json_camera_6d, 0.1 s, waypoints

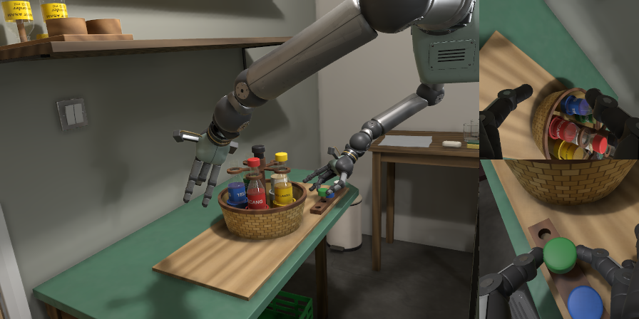R 305 109 1363, -63 74 -24, -53 -18 83, 30, tips 0 -24 144, 23 84 142, 0 24 146, -23 80 144. L -103 18 961, -38 48 79, 4 -84 54, 58, tips 0 38 145, 23 -101 131, 0 -37 147, -23 -102 129. Camera 564, -9 -96 -26
{"right": {"position": [0.305, 0.109, 1.363], "rotation": [-0.570, -0.650, -0.503, -0.529, -0.178, 0.830], "gripper": 0.030, "thumb": [0.000, -0.024, 0.144], "index": [0.023, 0.084, 0.142], "middle": [0.000, 0.024, 0.146], "ring": [-0.023, 0.080, 0.144]}, "left": {"position": [-0.103, 0.018, 0.961], "rotation": [-0.922, -0.238, -0.305, 0.040, -0.842, 0.538], "gripper": 0.058, "thumb": [0.000, 0.038, 0.145], "index": [0.023, -0.101, 0.131], "middle": [0.000, -0.037, 0.147], "ring": [-0.023, -0.102, 0.129]}}

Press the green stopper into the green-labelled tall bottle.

{"right": {"position": [0.298, 0.091, 1.358], "rotation": [-0.561, -0.651, -0.511, -0.544, -0.175, 0.821], "gripper": 0.015, "thumb": [0.000, 0.007, 0.130], "index": [0.023, 0.082, 0.143], "middle": [0.000, -0.022, 0.119], "ring": [-0.023, 0.079, 0.145]}, "left": {"position": [-0.103, 0.018, 0.961], "rotation": [-0.924, -0.232, -0.304, 0.031, -0.837, 0.546], "gripper": 0.059, "thumb": [0.000, 0.039, 0.145], "index": [0.023, -0.103, 0.128], "middle": [0.000, -0.038, 0.147], "ring": [-0.023, -0.102, 0.130]}}
